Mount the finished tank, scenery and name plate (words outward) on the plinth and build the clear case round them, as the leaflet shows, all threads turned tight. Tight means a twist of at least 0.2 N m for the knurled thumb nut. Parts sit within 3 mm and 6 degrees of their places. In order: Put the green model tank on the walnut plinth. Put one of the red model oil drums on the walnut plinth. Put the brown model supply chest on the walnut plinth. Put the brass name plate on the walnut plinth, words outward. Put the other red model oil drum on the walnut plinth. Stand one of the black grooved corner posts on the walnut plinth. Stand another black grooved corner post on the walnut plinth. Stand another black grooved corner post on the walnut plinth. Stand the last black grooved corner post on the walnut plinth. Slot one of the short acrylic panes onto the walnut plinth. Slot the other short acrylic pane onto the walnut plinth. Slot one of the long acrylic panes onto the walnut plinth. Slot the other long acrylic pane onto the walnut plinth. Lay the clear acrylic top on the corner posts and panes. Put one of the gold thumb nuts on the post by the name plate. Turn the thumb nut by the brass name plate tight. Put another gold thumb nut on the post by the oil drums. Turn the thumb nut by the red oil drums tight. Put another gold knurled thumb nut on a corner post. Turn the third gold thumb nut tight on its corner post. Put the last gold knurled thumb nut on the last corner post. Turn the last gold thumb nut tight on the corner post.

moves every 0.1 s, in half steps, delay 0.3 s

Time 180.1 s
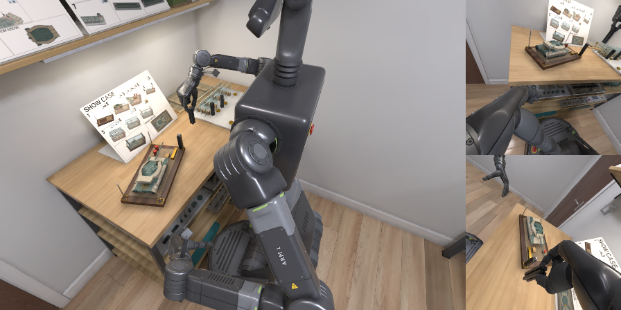C544 R449650469499600499437498423003t515535624i517561625m507544566r490540559l480538554e537619511 L468690338547566559587479454096t515512623i521394624m504394625r487393622l472396602e539639276

R464500388498482502500
R470500387498482502500
R476500386500482502500
R480498386500482502500
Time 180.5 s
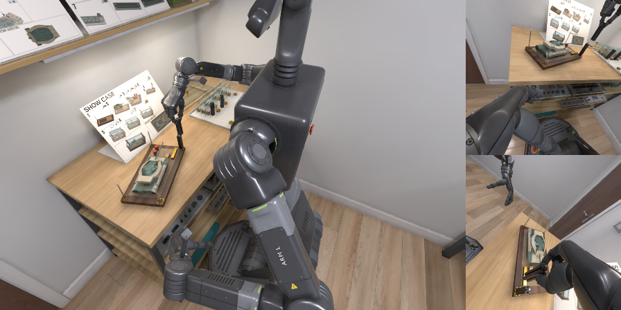C544 R439650447498600498447498415003t515535624i517561625m507544566r490540559l480538554e518624503 L468690337547566559587479454096t515512623i521394624m504394625r487393622l472396602e539639276

R482498385498482500500
R481498383498482500500
R482500385498482500500
R482498385498482502500
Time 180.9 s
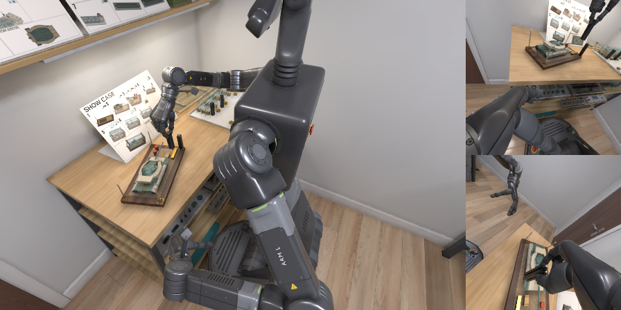C544 R434650424498600498459497409003t515535624i517561625m507544566r490540559l480538554e503626493 L468690337547566559587479454096t515512623i521394624m504394625r487393622l472396602e539639276

R482498385498480502500
R482498387498482502500
R482500391498482502500
R486510417498486502500
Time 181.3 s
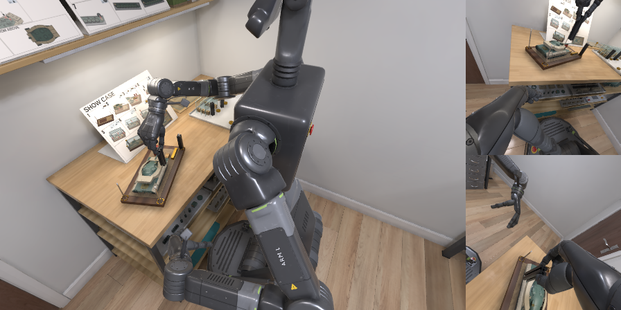C544 R431650400498600497471497404003t515535624i517561625m507544566r490540559l480538554e489627479 L468690337547566559587479454096t515512623i521394624m504394625r487393622l472396602e539639276

R492516449
R497514478
R499506496498498500500
hold
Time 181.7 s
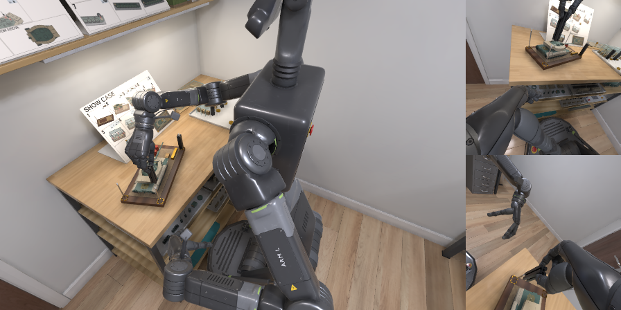C544 R427651381498600497482496402003t515535624i517561625m507544566r490540559l480538554e479626463 L468690337547566559586479454096t515512623i521394624m504394625r487393622l472396602e539639276

R500498502500500500500
R500498502
hold
R501500504
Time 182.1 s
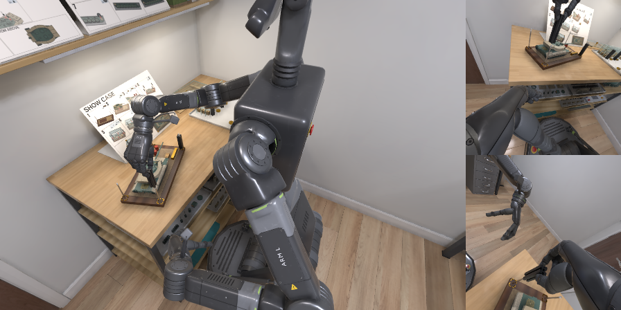C544 R427653379498600496483496402003t515535624i517561625m507544566r490540559l480538554e479626461 L468690337547566559587479454096t515512623i521394624m504394625r487393622l472396602e539639276

R502504504500502500500
R502508504500504500500
R500510502
R500510502
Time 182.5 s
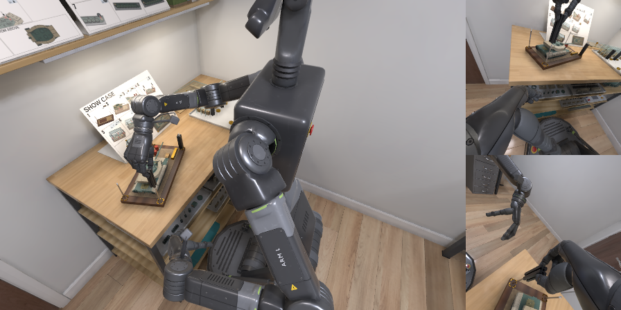C544 R427653379498600496482496402003t515535624i517561625m507544566r490540559l480538554e479626461 L468690337547566559587479454096t515512623i521394624m504394625r487393622l472396602e539639276

R500510502
R500510502
R500508502
R500506502
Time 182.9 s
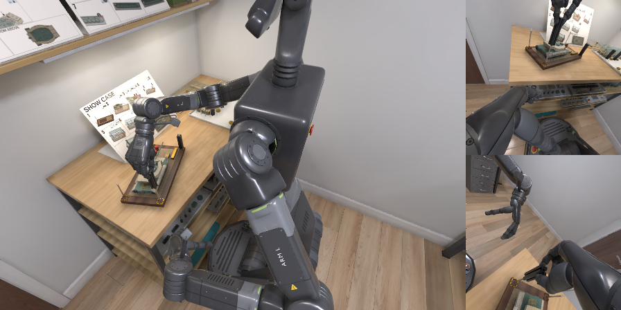C544 R427655379498600497481496402003t515535624i517561625m507544566r490540559l480538554e479628461 L468690337547566559587479454096t515512623i521394624m504394625r487393622l472396602e539639276

hold
hold
hold
hold
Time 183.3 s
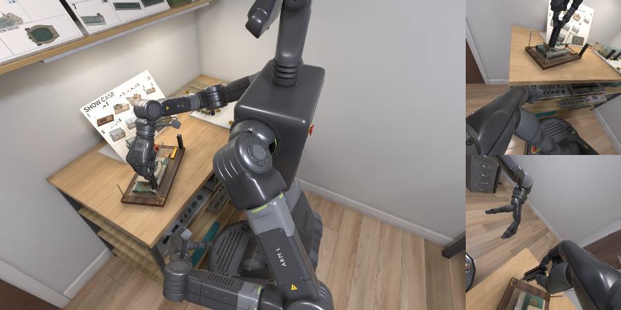C544 R427657379497600496481496402003t515535624i517561625m507544566r490540559l480538554e480628461 L468690337547566559587479454096t515512623i521394624m504394625r487393622l472396602e539639276

hold
R502498504
R503498506
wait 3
R498526500
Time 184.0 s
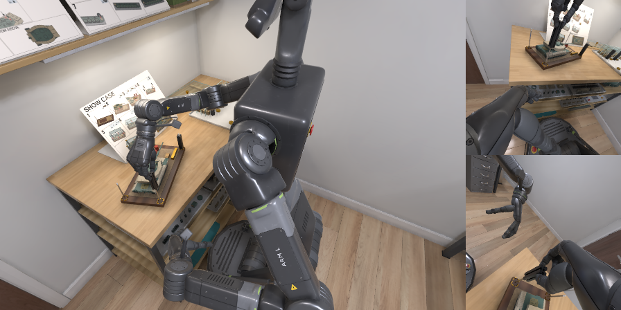C544 R428657379497600497481496402003t515535624i517561625m507544566r490540559l480538554e480629461 L468690337547566559587479454096t515512623i521394624m504394625r487393622l472396602e539639276

R498552500500500498500
R500566502
R500564502500500500500
R500566502
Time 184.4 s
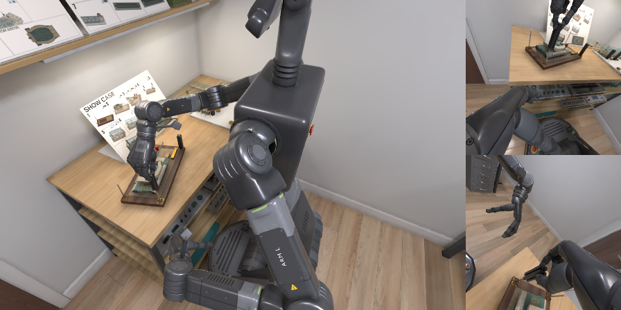C544 R428660379498600497481496402003t515535624i517561625m507544566r490540559l480538554e480629461 L468690337547566559587479454096t515512623i521394624m504394625r487393622l472396602e539639276

R500562502
R500538502
R500514502
hold
